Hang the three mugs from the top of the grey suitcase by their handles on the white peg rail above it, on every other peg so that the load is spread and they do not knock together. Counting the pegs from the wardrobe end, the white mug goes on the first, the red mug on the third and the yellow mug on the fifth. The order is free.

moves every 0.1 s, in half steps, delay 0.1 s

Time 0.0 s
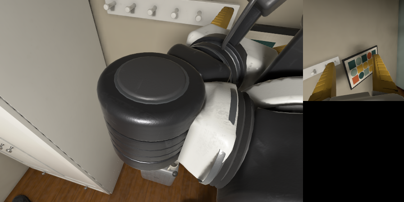C550 R548525315572507569569501428111e606526230

hold
R498506501500496500500
R494514507502488499500
R489528512505474497500
R486540517507462497500
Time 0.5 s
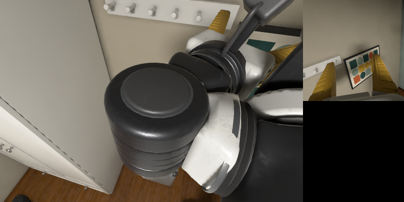C550 R547527316568506573573502432111e607526230

R487550522507454496500
R487558528510448492500
R487562528511448490500
R489566528511448488489
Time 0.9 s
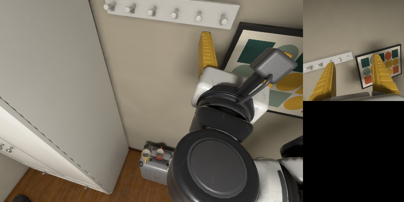C550 R544538321541498591591501459111e620529225

R493570529510450484500
R498574528511450480500
R500576527512454476500
R502574525508460473500
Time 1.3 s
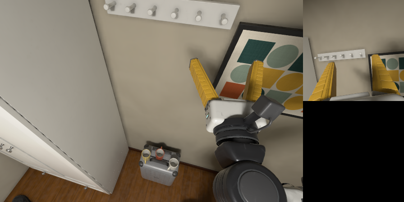C550 R543552327508487599599491491101e634536216

R504572526505466470500
R507570524503470470500
R511572525501474467500
R513572524498476467500
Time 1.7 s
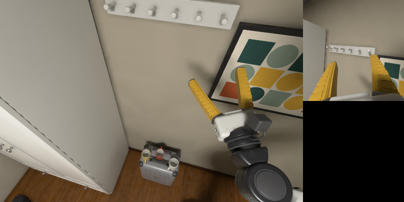C550 R545569333480483597594468514100e630540198

R513570526492478463500
R515570524488478462500
R519570525484478463500
R519570525481478465500
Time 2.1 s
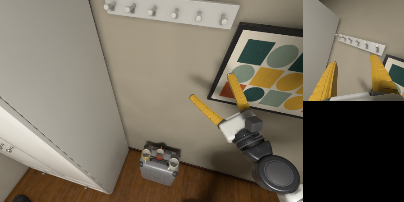C550 R548584337462496593579447530100e615539190

R520568527477478466500
R524568528475478467500
R521570525470476468500
R518568521469474472500
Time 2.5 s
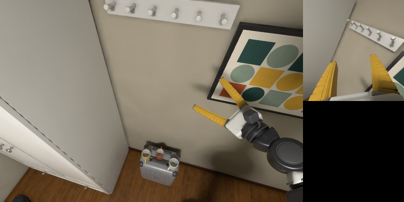C550 R551598342449521584559437551100e600534194

R516570520467472474500
R514570520467472476500
R512568517466470478500
R511568515466468480500
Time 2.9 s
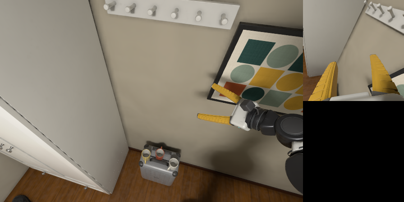C550 R554611346441544568539442572100e594529207

R509566512465468482500
R509566512467468484500
R508566510468468486500
R506566508470468487500
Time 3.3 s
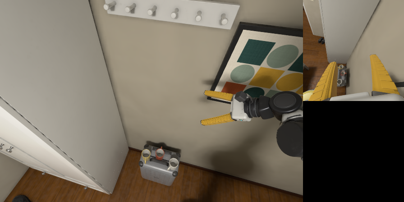C550 R556624348434563541514457589100e593525231

R505572505470468487500
R503576505470468489500
R501584504471468491500
R498596501473468492500
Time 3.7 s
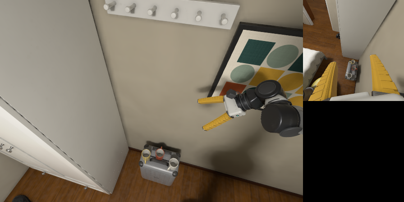C550 R557642349433574508488478597100e595529263

R496604499478470491500
R493604496479474491500
R493596494481478492500
R495582495485482494500
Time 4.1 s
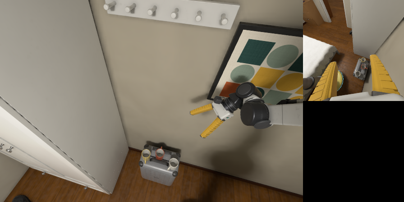C550 R557661349437576487471492595100e595538282

R499560498489486495500
R499538498493490496500
R499520498
hold
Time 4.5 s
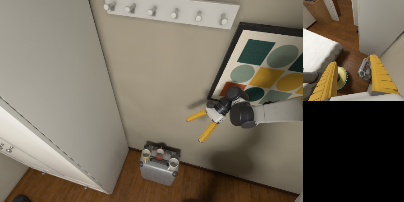C550 R556673348440576476462500593100e594547296

hold
hold
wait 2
R500504500
R500510500e500510500
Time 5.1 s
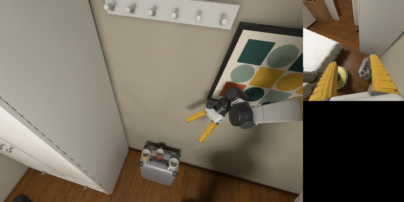C550 R556673348441577476462500593100e594548297

R500516500e500518500
R500522500e500526498
R500530500e500530500
R500536500e499536504
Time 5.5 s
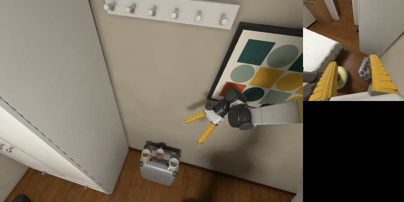C550 R556676348441577476462500593100e594551296

R500544502e500542502
R500550502e499548504
R500552500e500548508
R500550498e501548506
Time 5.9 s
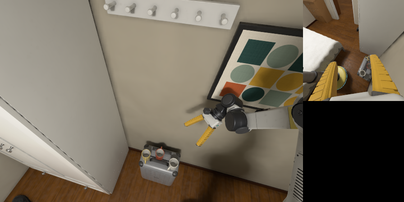C550 R556685348440577476462500593100e594560297

R500546500e500546502
R500546500e500546500
R500544500e500546500
R500546500e500546502
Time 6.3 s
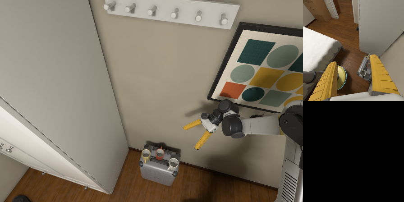C550 R556697348440577476462500593100e594572298

R500546500e500546502
R500548500e500548502
R500546500e500546502
R500548500e500548502
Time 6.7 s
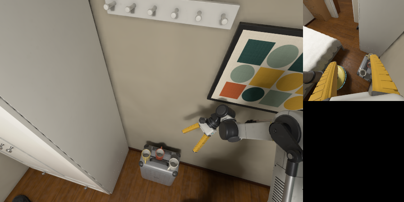C550 R556705348440577476462500593100e594579298

R500548500e500548502
R500548500e500548502
R500546500e500546500
R500544500e500544500
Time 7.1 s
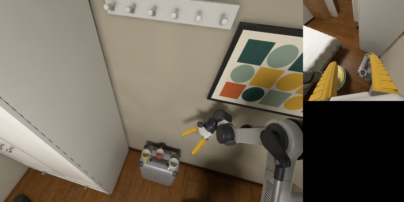C550 R556715348440577476462500593100e594589298

R500544500e500544502
R500544500e500546500
R500546500e500546500
R500544500e500546500
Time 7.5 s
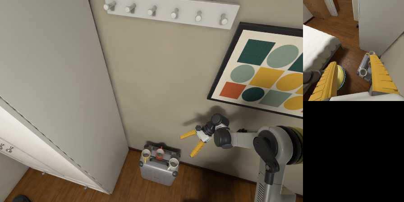C550 R556726348440577476462500593100e594601298

R500546500e500546502
R500548500e500548502
R500548500e500548502
R500548500e500548502
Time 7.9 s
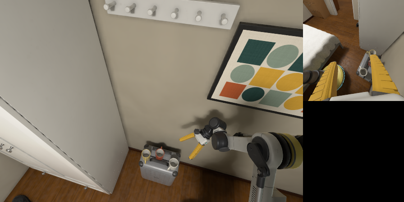C550 R556734348441577476462500593100e594608298

R500546500e500546502
R500546500e500548502
R500548500e500548502
R500550500e499550504
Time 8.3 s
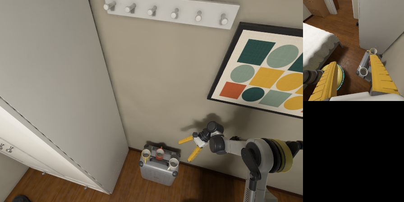C550 R556745348441577476462500593100e594621298

R500550500e500548502
R500544500e500544502
R500540500e500542500
R500544500e500546500
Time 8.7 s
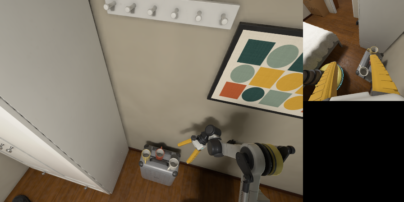C550 R556754348440577476462500593100e594628298

R500548500e500548502
R500548500e500548502
R500546500e500548500
R500542500e500544498
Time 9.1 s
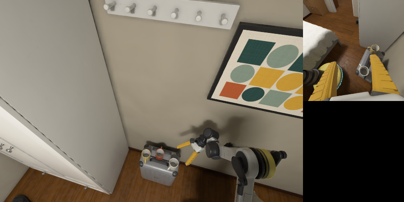C550 R556764348441577476462500593100e594638298

R500534500e499538494
R500528500e499532496
R500522500e500522500
R500514500e500512502
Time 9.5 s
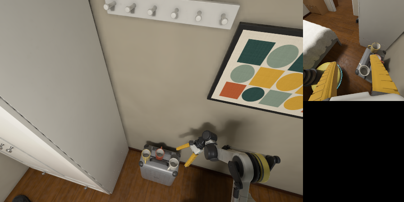C550 R556771348441577476462500593100e594646296

R500508500e499506504
hold
hold
hold
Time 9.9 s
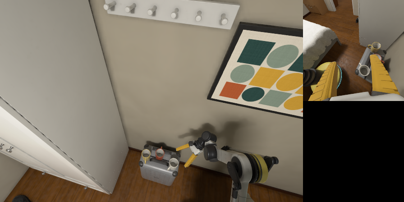C550 R556773348441577476462500593100e594648297

R500506500e500508500
R500520500e500520500
R500534500e500536502
R500546500e499546504
R500558500e500556508
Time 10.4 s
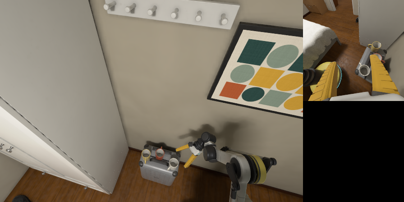C550 R556776348441577476462500593100e594651297

R500560500e500556510
R500554500e501552506
R500548500e500548502
R500546500e500548502
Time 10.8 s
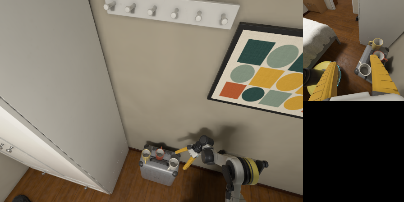C550 R556788348440577476462500593100e594663298

R500546500e500546500
R500536500e499540494
R500518500e499522494
hold
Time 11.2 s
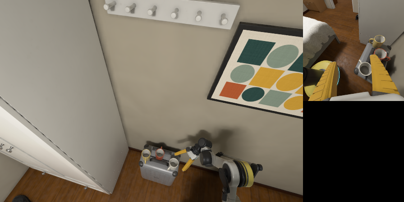C550 R556797348440577476462500593100e594672297

hold
hold
hold
R501504502
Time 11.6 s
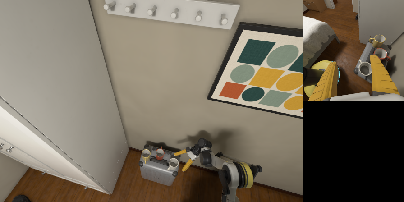C550 R556798348441577476462500593100e594673297

R503518507
R503538515500504500500
R504566528500508500500
R506588536500510500500
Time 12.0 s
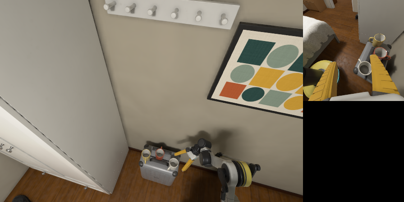C550 R556802350440577476463500593100e594676300

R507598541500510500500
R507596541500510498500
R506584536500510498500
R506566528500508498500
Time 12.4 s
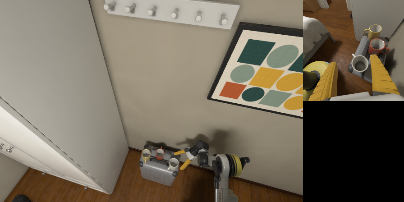C550 R557821358438576480470500595100e596691313

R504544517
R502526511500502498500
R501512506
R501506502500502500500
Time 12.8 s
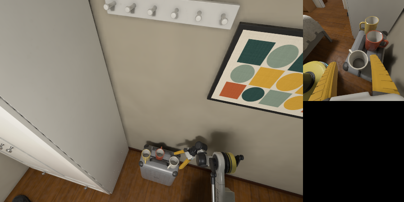C550 R558831362438576483473500596100e596701318

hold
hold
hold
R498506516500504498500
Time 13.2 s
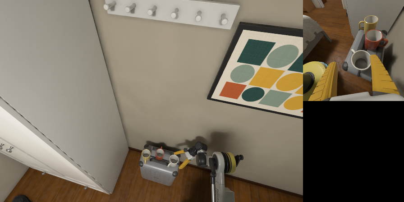C550 R558832362438576483474500597100e597701319

R497516530502508499500
R492528533502510500500
R488536526500508500500
R483542512500506500500
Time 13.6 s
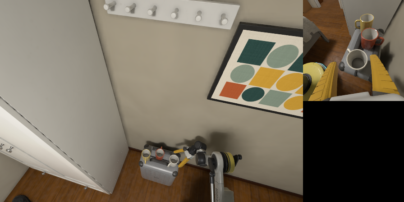C550 R558835367437577486479500598100e596705320

R481544504
R482542498
R481542495
R484532496
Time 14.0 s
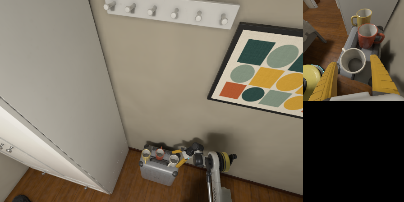C550 R554844369437577488481500598100e594713323

R490522498
R496510499
hold
hold
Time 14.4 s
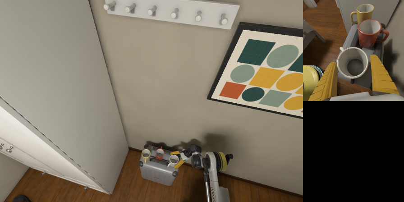C550 R551849368437577488481500598100e593717325

R500500500500500500466
R500500500
hold
hold
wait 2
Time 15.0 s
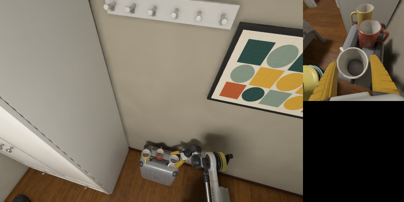C550 R551849368437577488481500598080e593717325

hold
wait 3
R500498500
R500490500e500490500
R500480500e500480500
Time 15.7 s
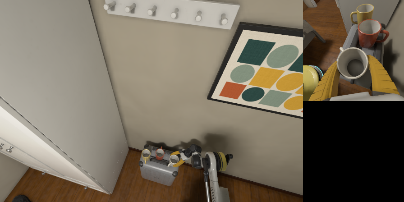C550 R551849368437577488481500598075e593716325

R500472500e500472500
R502464500e502466499
R502454500e501454496
R502446499e501448496
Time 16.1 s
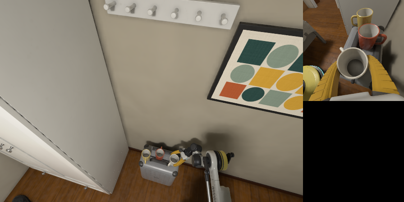C550 R552843368437577488481500598075e593709325

R500444500e500446498
R500454500e500454498
R500458500e500458500
R500454500e500454500
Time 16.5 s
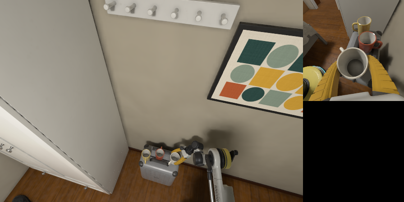C550 R552833368437577488481500598075e593701324

R500454500e500454500
R500450500e500450498
R500448500e500448498
R500450500e500450498
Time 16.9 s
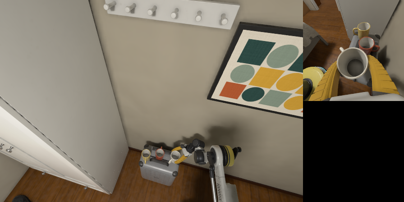C550 R551822368437577488481500598075e593689324

R500452500e500452500
R500452500e500452500
R502450499e500450498
R502452500e500452500
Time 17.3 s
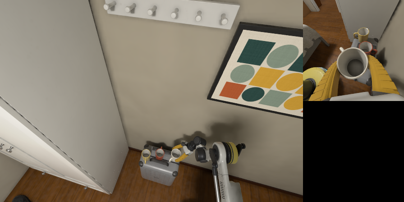C550 R551812368437577488481500598075e593679324

R500452500e500452500
R500452500e500452500
R500452500e500452500
R500452500e500452500
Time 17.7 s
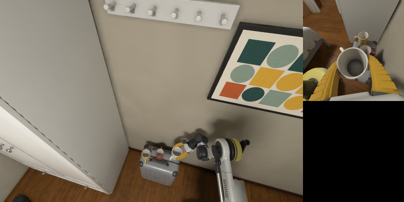C550 R551804368437577488481500598075e593671324

R500452500e500452500
R500450500e500450498
R500452500e500452500
R500452500e500452498
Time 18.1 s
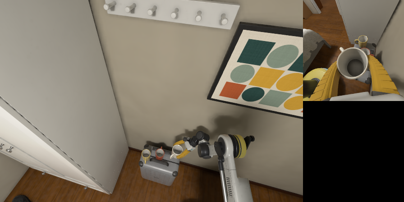C550 R551794368437577488481500598075e593662324

R500454498e500454500
R502458499e500458500
R502468500e500466502
R500476500e500476502
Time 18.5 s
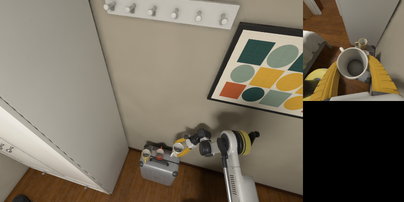C550 R551785368437577488481500598075e593652324

R500486500
hold
hold
hold
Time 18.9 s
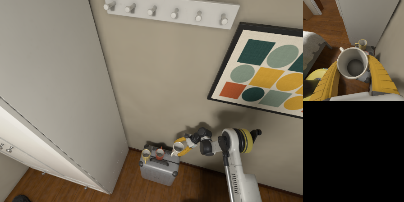C550 R551782368437577488481500598075e593649325

hold
R499478498503502505500
R497452497506506512500
R491418496510512521500
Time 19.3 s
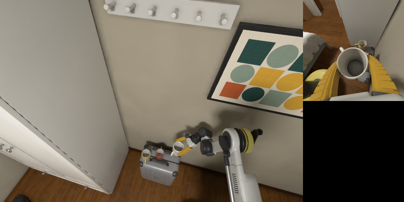C550 R551779368435576490482498598075e593648324

R482392500512514527500
R469376503513514534500
R457374507514514536500
R448372513516512539500
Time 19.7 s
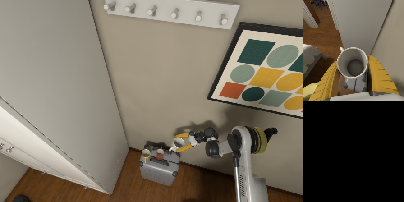C550 R546757368422562502493487599075e596635319

R441374517515510541500
R433378521513510540500
R431384523511508540500
R427384524509506539500
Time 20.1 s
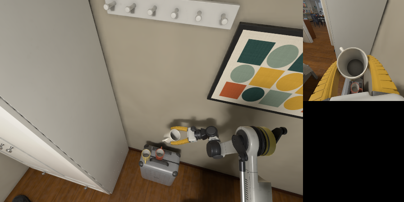C550 R532728373408536515506476597075e592622312

R426384526507506541500
R426386526505506540500
R426384526505506540500
R426386526501506539500
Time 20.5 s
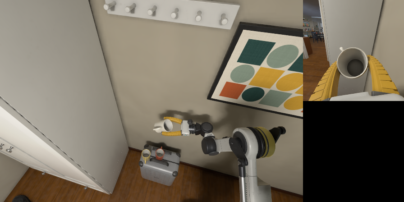C550 R517704378402510519516475596075e586618308

R426386526499506539500
R424386526497504540500
R425386524495504540500
R427388524491504537500
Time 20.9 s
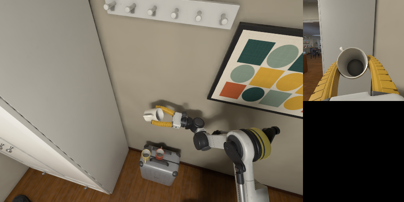C550 R503684383403488522524482595075e580615305

R426386526489502537500
R426384526487502536500
R426388526486502534500
R427388524482502533500
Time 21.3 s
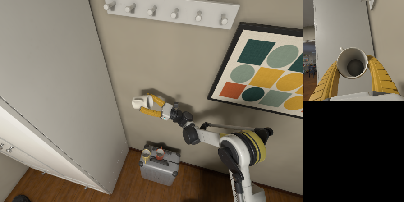C550 R488660388409467525528496596075e572612300

R427386524480502532500
R427386524478502532500
R427388524477502529500
R426386526475502529500
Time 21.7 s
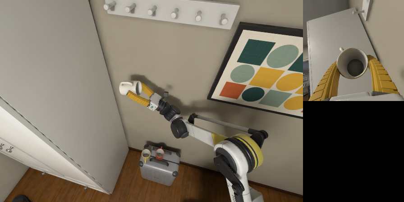C550 R472634394419452533527518595075e564608293

R428386526473500527500
R434386526472500524500
R442386528472500522500
R452392528477502519500
